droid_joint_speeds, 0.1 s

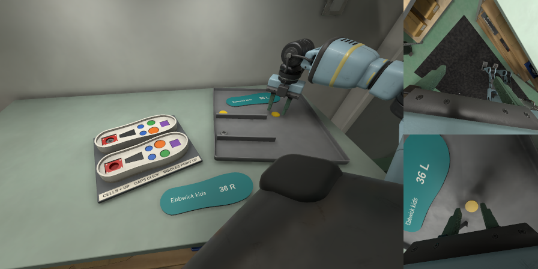R joints 97 89 -69 84 -90 89 70, 407 -638 32, 0 1 -100, -96 -26 0, 44. L joints 38 121 14 99 125 -106 16, 358 480 320, 0 0 -100, 0 -100 0, 110. Torso joints 377. Base. Head -41 44. Camera 187 -55 423, 54 -48 -69, -66 -75 0

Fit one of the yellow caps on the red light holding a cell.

[-0.08, -0.01, -0.06, -0.01, 0.01, -0.14, 0.00, 0.60, 0.00, 0.00, 0.00, 0.00, 0.00, 0.00, 0.00, 0.00, 0.000, 0.000, 0.000, 0.00, 0.00, 0.00]
